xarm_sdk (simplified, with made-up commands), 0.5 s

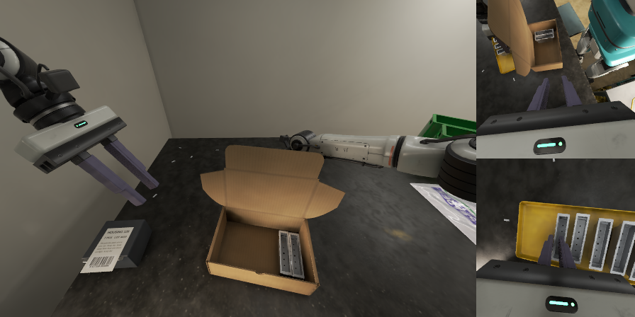R 612 -132 42, 19 24 -95, 6 -97 -23, 15. L 380 193 281, -9 -49 -87, -98 18 0, 34. Base. Head 0 37. Camera 157 0 530, 80 0 -60, 0 -100 0
right.set_servo_cartesian([612.4, -132.2, 42.4, -166.5, -11.7, 0.9])
right.set_gripper_position(97)
left.set_servo_cartesian([380.4, 193.0, 280.6, -179.9, -30.0, -100.5])
left.set_gripper_position(224)
base.move(0.0, 0.0, 0.0)
head.move(-0.1, 36.7)

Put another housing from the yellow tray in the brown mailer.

right.set_servo_cartesian([612.3, -131.3, 42.6, -166.6, -11.8, 0.9])
right.set_gripper_position(0)
left.set_servo_cartesian([380.3, 193.1, 280.6, -179.9, -30.0, -100.5])
head.move(0.0, 36.7)
